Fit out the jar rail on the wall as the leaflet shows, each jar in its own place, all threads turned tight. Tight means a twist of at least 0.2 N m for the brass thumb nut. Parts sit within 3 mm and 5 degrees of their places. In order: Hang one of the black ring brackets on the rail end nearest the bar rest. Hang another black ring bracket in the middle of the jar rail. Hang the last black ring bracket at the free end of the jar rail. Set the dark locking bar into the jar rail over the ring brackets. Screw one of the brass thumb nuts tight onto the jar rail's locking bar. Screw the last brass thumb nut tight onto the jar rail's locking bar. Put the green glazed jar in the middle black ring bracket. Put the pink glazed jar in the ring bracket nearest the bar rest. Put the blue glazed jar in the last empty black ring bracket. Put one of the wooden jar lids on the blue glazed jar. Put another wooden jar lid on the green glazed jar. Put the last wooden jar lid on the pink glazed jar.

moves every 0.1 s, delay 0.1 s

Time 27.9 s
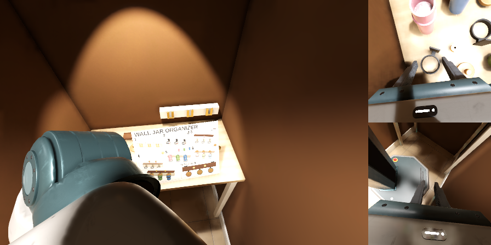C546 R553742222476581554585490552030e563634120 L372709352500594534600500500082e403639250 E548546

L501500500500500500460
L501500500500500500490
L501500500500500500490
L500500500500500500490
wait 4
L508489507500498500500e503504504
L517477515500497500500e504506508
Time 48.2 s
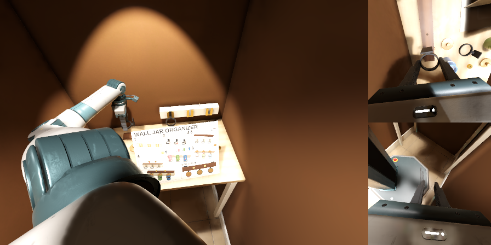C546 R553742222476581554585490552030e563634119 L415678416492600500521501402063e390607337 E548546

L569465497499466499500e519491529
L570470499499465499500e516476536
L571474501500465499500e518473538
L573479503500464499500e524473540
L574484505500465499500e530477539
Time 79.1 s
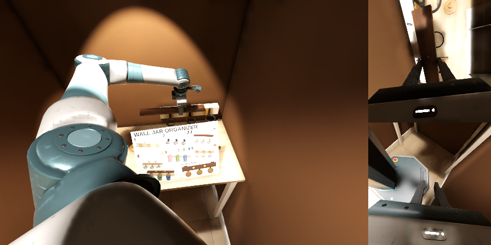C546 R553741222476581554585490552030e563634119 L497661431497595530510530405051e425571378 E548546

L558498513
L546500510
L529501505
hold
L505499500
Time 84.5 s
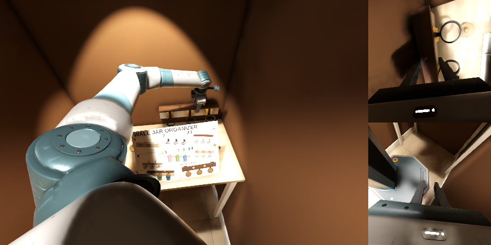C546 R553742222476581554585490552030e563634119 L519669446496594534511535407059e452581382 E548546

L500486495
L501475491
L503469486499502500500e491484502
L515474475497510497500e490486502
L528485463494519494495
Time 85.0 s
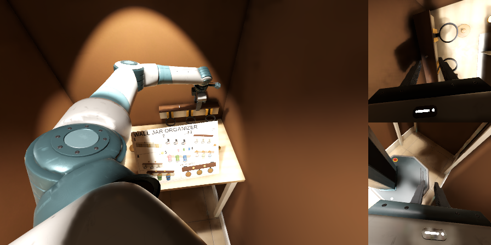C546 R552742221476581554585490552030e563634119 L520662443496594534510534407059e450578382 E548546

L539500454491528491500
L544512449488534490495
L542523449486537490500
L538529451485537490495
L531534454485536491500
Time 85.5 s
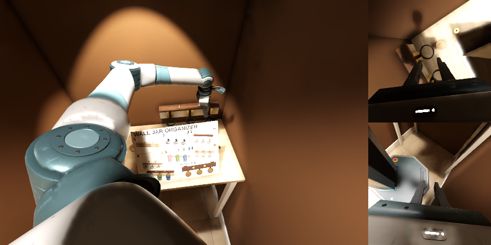C546 R553741222476581554585490552030e563634119 L535665426518597517474521406044e447577382 E548546

L526536456485534492500
L522539457485533494500
L520542457485532496500e536528494
L518545458486530497500e543530493
L517546461487527498497
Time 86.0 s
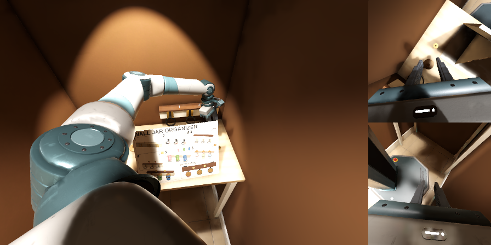C546 R553742221476581554585490552030e563634119 L545681408526595485434506425044e455587381 E548546

L514542468491520499500
L511535476
L506523486498505500500
hold
hold
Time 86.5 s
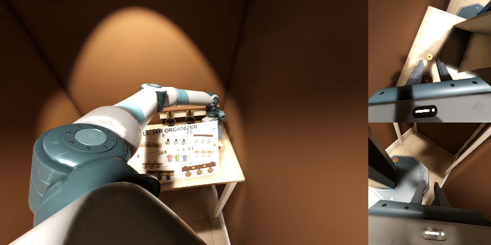C546 R552742221476581554585490552030e562634119 L549696398522593470420500440041e468598377 E548546

hold
hold
hold
L502508496
L504518492
L506524490
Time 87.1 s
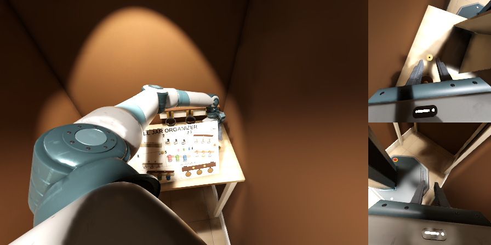C546 R552742221476581554585490552030e562634119 L550698397522593470420500440041e470599376 E548546

L506525490
L505521492
L504517493
hold
hold
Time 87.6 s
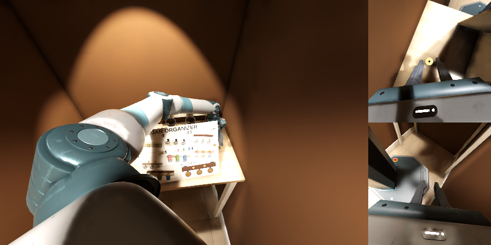C546 R552742221476581554585490552030e562634119 L552707394522593470420500440041e474604373 E548546

L500501499
hold
L500499499500500500481
hold
hold
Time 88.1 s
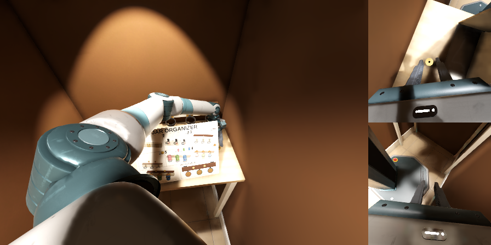C546 R552742221476581554585490552030e562634119 L552708394522593470420500440027e475605372 E548546

L499499499
hold
L499499499500500500496
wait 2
L495485505500496500500
L489472512500490500500
L483458522501479499500e458473516
L478452528500469499500e448468516
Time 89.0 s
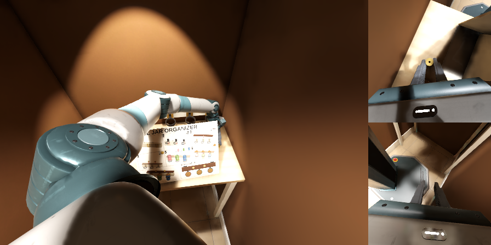C546 R552742221476581554585490552030e562634119 L550703396524593472424500435025e471603374 E548546

L476451530500462499500e446467514
L477453530499458499500e449468510
L478456529499458500500
L479460528499458500500
L481462527500460500500
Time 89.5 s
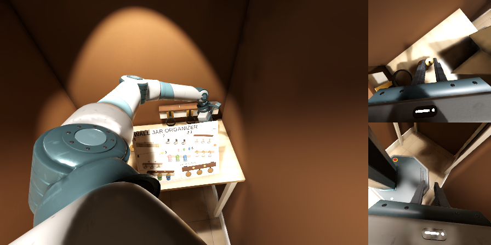C546 R553741221476581554585490552030e563634119 L542685409535593488467500406025e451590379 E548546

L481464527500460499500
L481465527500461499500
L480466527500461499500
L480465528500460499500
L480465530500459500500
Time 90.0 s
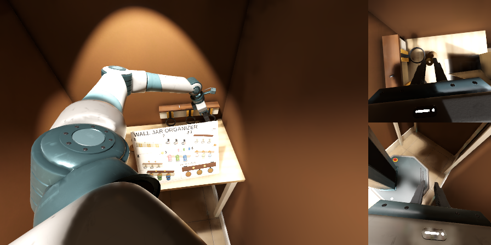C546 R553742221476581554585490552030e563634119 L534671420536593508521500402025e438581380 E548546

L479465534500458500500
L479466538500457500500
L480471544500456500500e507490504
L483478547500457500500e517493506
L488492543500462500500
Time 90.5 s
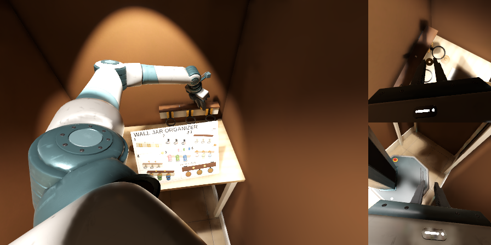C546 R553742222476581554585490552030e563634119 L526659436526593527572500431025e435576380 E548546

L492503535501468500500
L496507522501479500500
hold
L498501503
hold
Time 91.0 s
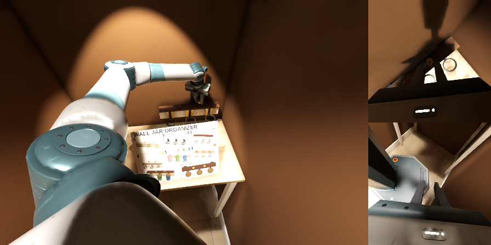C546 R552742221476581554585490552030e562634119 L524659447515593534591500459025e442577381 E548546

hold
hold
L500501499
L501503499
L500504499
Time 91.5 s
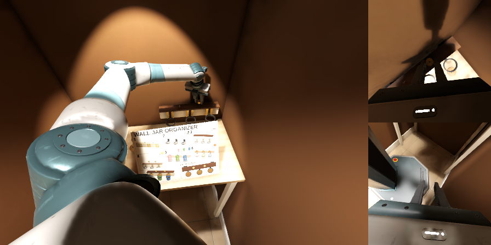C546 R552742221476581554585490552030e563634119 L524660447515593534592500460025e442577381 E548546

L500504499
L500504499
L500503498
L500502498
hold
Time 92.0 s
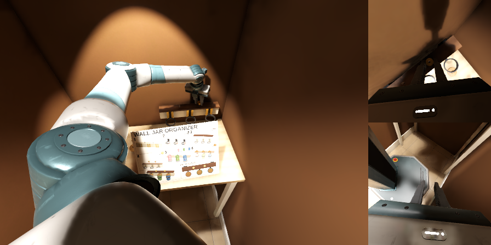C546 R553742221476581554585490552030e563634119 L524662447515593534592500460025e443578381 E548546

hold
hold
L500501499
L500503499500500502500
L500505499497505513500
L500504499494513524500
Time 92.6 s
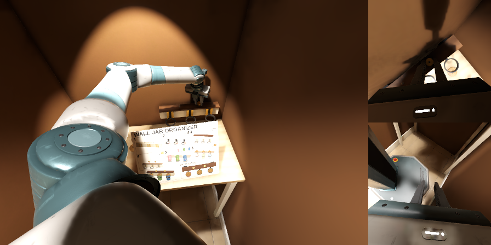C546 R553742221476581554585490552030e563634119 L524664447514593534591501459025e444579381 E548546

L500502499494528527500
L501501499497543525500
L501500499498554520500
L500500499498559518500e507493502
L500499499498561517500
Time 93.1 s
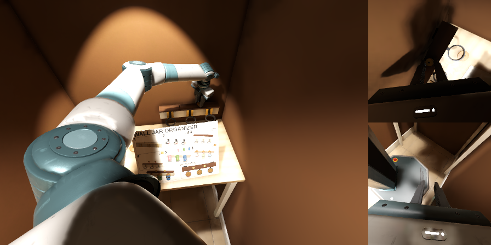C546 R552742222476581554585490552030e562634119 L523664447497596527558524422026e457578383 E548546

L500499498499561518500
L501499498499561518500
L501499498499560517500
L501499498498560517500e502492501
L501499497497557516500
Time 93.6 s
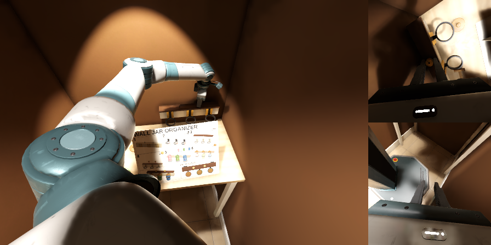C546 R552742221476581554585490552030e563634119 L523664448496596528475526407026e458576384 E548546

L501499497498542512500
L501499497499524507510
L501499497499510503509
hold
L499498499500501500500
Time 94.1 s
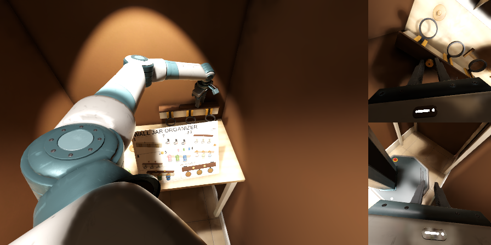C546 R552742221476581554585490552030e562634119 L524665447496596527434518427035e458574384 E548546

L499499499500497499500
L499499499501479494500
L499499499502459488500
L500498499502444483500
L500498499503436482500
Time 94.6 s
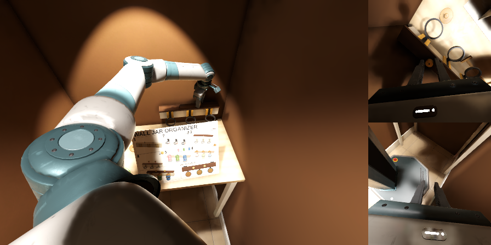C546 R552742221476581554585490552030e562634119 L524665447497596527456523413035e458575384 E548546

L499499499502433481500e501505499
L499499499502432481500
L499499499502432481500
L500499498503433481500
L500499498503433481500
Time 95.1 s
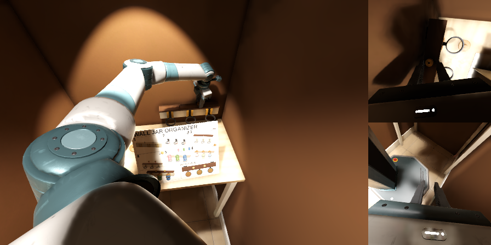C546 R552741221476581554585490552030e562634119 L524664447497596527549525416035e457577383 E548546

L500498498503432481500e502505499
L500499499502432480500
L500498499503432480500
L500499499503432480500
L500498499503432481500
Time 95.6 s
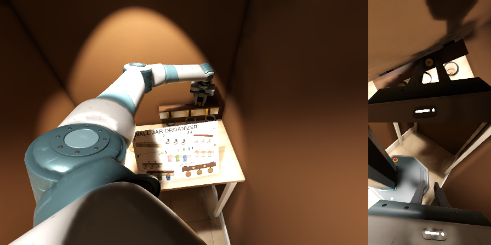C546 R552742221476581554585490552030e562634119 L524664447497596528600506493035e457580383 E548546

L499499499502433481500e501507498
L499498499502433480500
L499499499502432480500
L499499499503435481500
L500499499502453487500
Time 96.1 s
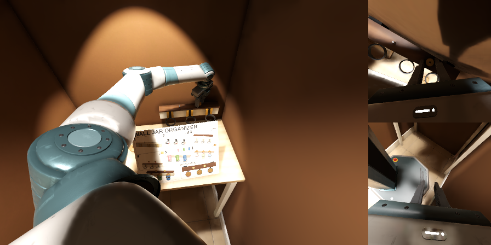C546 R552741221476581554585490552030e562634119 L524664447497596527563481575035e457583382 E548546

hold
L500498499501489497500
hold
hold
hold
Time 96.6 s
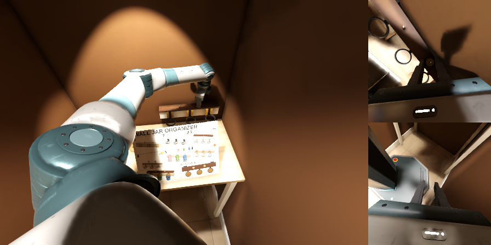C546 R552741221476581554585490552030e562634119 L524664447497596528534475591035e457585381 E548546

hold
L499499499500500500487
hold
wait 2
L499499498500504501494
L499499498499521506500e501495501
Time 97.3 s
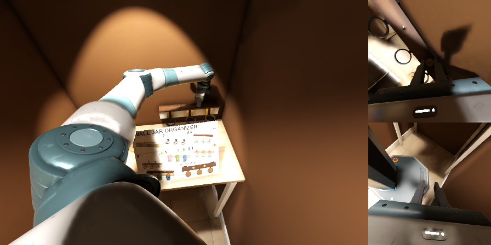C546 R552741221476581554585490552030e562634119 L524664447497596528534475591027e457585381 E548546

L499499498498541512500
L499499498498556517500
L499499498497564519500
L499499498497567519500e503491503
L499499498497567520500
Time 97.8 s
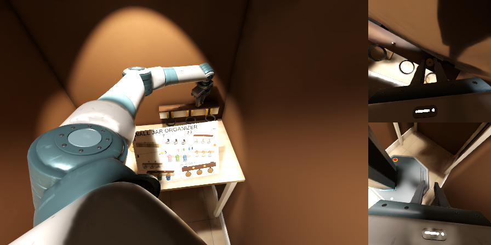C546 R552742221476581554585490552030e562634119 L524664447497596528578485561026e456583382 E548546

L500499498498568519500
L500498499498568519500
L500498499498568520500e505492502
L500498499498568521500
L500498499499568521500
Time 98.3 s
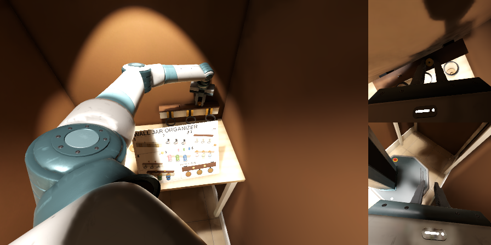C546 R553741221476581554585490552030e563634119 L524664447498596527596510472026e456580383 E548546

L500498499499568520500
L501498498499568519500e502492502
L501498498498568519500
L501498498498568520500
L501498498498568520500
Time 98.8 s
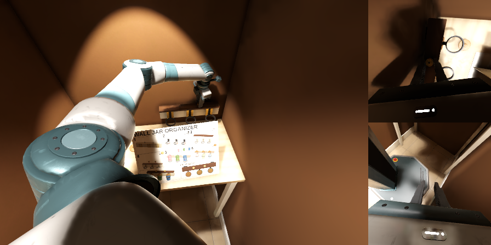C546 R553742221476581554585490552030e563634119 L524665447497596527529527408026e457577383 E548546

L501498498498568519500
L501498497498564518500e501492501
L501498497499547513500
L501498497499527507510
L501498497499512503509
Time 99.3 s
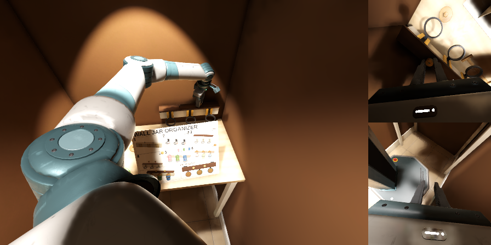C546 R552741221476581554585490552030e563634119 L523665448497596528442521421026e458574384 E548546

L500499498500501500500
L499499499501480495500
L499499499502459488500
L499499499502443484500
L500498499502436482500
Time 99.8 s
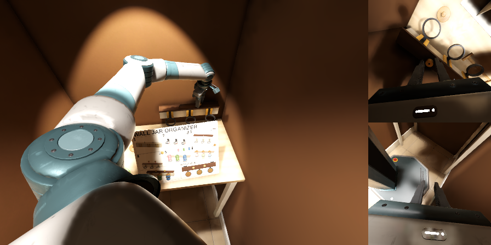C546 R552741221476581554585490552030e562634119 L524664447497596528449522417035e458574384 E548546

L500499499502434481500e502505499
L500499498502433481500
L500498499503432481500
L499499498503432481500
L499499499503432480500
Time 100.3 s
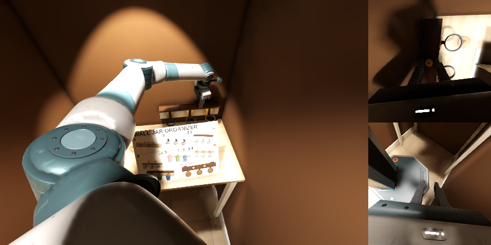C546 R552742221476581554585490552030e562634119 L524665447497596527539526412035e458577383 E548546

L499499498503432480500e500506499
L499499499502432480500
L500498499502432481500
L500498499502433481500
L500499499503433481500
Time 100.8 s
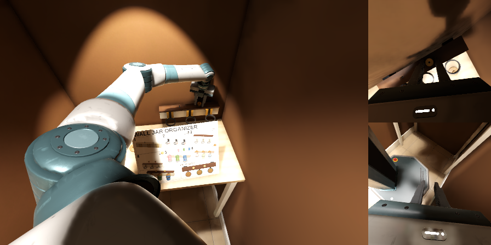C546 R552742221476581554585490552030e563634119 L524665447497596527598508483035e457580383 E548546

L499499499503432481500e500507498
L500498499503432480500
L500498498503432480500
L500498499502436481500
L499499499502453486500
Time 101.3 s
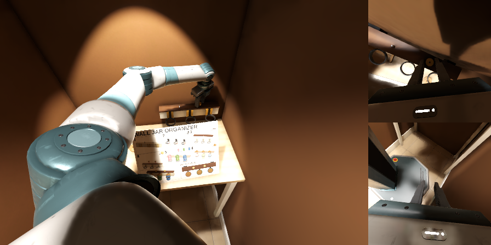C546 R552741221476581554585490552030e562634119 L524664447497596528570483569035e457583382 E548546

hold
L499499499501489497500
hold
hold
hold
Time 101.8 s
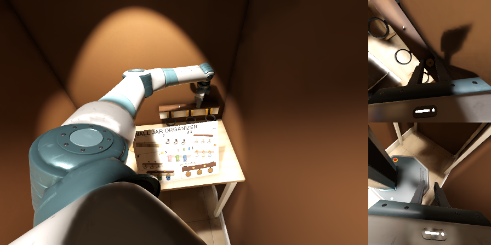C546 R552741221476581554585490552030e562634119 L524664447497596528534475591035e456585381 E548546

L500499499500500500487
hold
hold
hold
L500499498500503501500
L500499498499521506494e503494502
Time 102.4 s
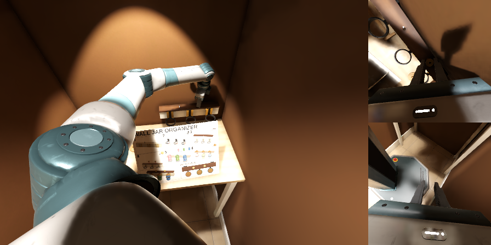C546 R552741221476581554585490552030e562634119 L524664447497596528534475591027e457585381 E548546

L500499498498541512500
L500499498498557516500
L499499498497564518500
L499498498498566519500
L499498498498567520500e502491502
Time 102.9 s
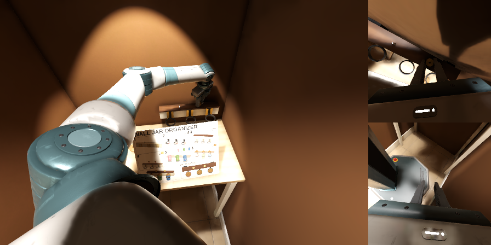C546 R552742221476581554585490552030e562634119 L524665447497596528578485561026e457583382 E548546

L500498498498568520500
L500498498498568520500
L500498498497568520500
L500498498498568520500
L500499498498568520500e506491503
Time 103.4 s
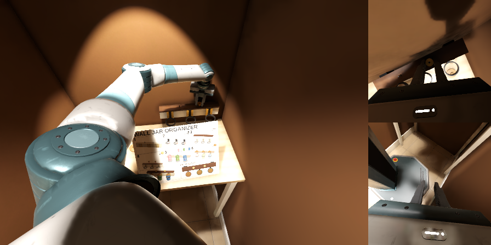C546 R553742221476581554585490552030e563634119 L524665447498596527596510472026e457580383 E548546

L500498499499568520500
L500498498499568520500
L501498498499568520500
L501498498499568520500
L501498498498568520500
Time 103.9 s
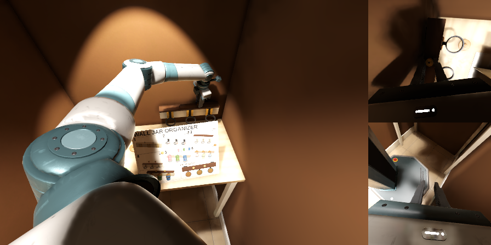C546 R552742221476581554585490552030e563634119 L523665447497596527529527408026e457577383 E548546

L501498498498568519500e504493502
L501498497498564518500
L501498497498547513500
L501498497499527508510
L501498497499512504509
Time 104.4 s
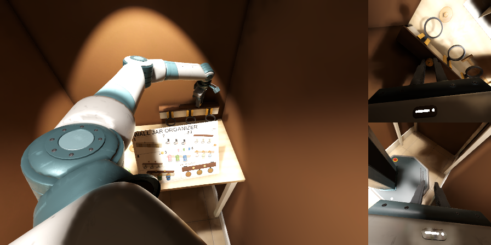C546 R552741221476581554585490552030e563634119 L523665448497596528442521421026e458574384 E548546

L500498498500501500500
L500499499501480494500
L499499499502459488500
L499499499502443484500e501504499
L499499499502436482500
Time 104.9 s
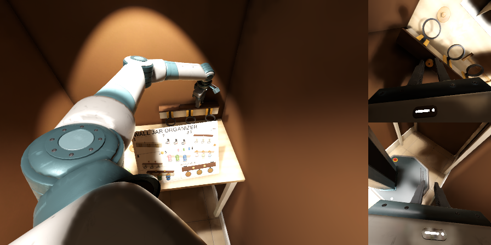C546 R552741221476581554585490552030e562634119 L524665447497596527449522417035e458575384 E548546

L499499499502433481500
L500499499502433481500
L500498499503432481500
L500499499503432481500e502505499
L500499498503432481500
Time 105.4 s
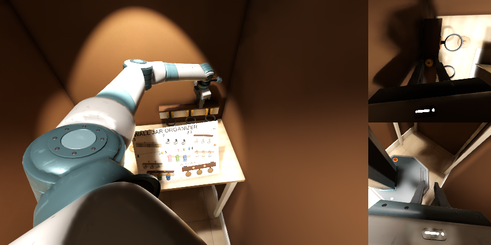C546 R552742221476581554585490552030e562634119 L524665447497596527539526412035e457577383 E548546

L500498498502433480500
L500499498502433480500
L499499499502432480500
L499499499503432481500e501507498
L499499499503432481500
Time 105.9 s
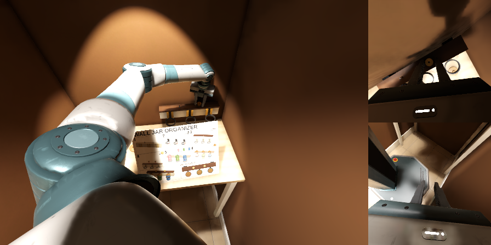C546 R552742221476581554585490552030e562634119 L524665447497596527598508483035e457580383 E548546

L500498499503432481500
L500498499502432480500
L500499499502432480500e501507498
L499499499502436482500
L499498499502453487500
